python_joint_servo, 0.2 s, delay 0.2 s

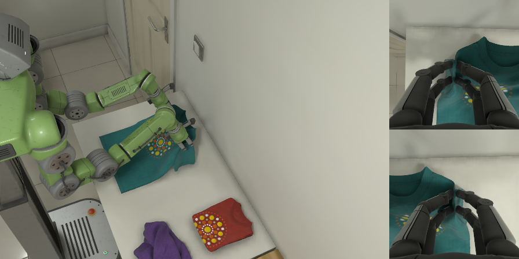R joints -17 -4 59 50 143 100 -105, 613 -62 129, 40 1 -92, 2 -100 0, 0, tips 18 -6 148, 18 10 148, -18 9 148, -18 -8 148. L joints -6 -6 54 62 144 104 -116, 609 152 128, 39 0 -92, 2 -100 0, 1, tips 18 8 147, 18 -9 147, -18 -8 147, -18 8 147. Torso joints 739. Base. Camera 134 -1045 1658, 28 54 -79, 91 -41 5
right.servo_j([-0.301, -0.064, 1.037, 0.874, 2.490, 1.748, -1.837])
right.gripper.move(0.000)
right.move_thumb(0.018, -0.006, 0.148)
right.move_index(0.018, 0.010, 0.148)
right.move_middle(-0.018, 0.009, 0.148)
right.move_ring(-0.018, -0.008, 0.148)
left.servo_j([-0.110, -0.106, 0.943, 1.076, 2.520, 1.823, -2.024])
left.gripper.move(0.001)
left.move_thumb(0.018, 0.008, 0.147)
left.move_index(0.018, -0.009, 0.147)
left.move_middle(-0.018, -0.008, 0.147)
left.move_ring(-0.018, 0.008, 0.147)
torso.move(0.739)
base.move(0.000, 0.000, 0.000)

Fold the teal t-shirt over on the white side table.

right.servo_j([-0.317, -0.233, 1.095, 1.089, 2.480, 1.613, -1.770])
right.move_thumb(0.018, 0.026, 0.126)
right.move_index(0.018, -0.034, 0.116)
right.move_middle(-0.018, -0.034, 0.116)
right.move_ring(-0.018, 0.035, 0.115)
left.servo_j([-0.139, -0.248, 0.972, 1.290, 2.547, 1.674, -1.935])
left.gripper.move(0.000)
left.move_thumb(0.018, -0.021, 0.128)
left.move_index(0.018, 0.033, 0.117)
left.move_middle(-0.018, 0.033, 0.117)
left.move_ring(-0.018, -0.034, 0.116)
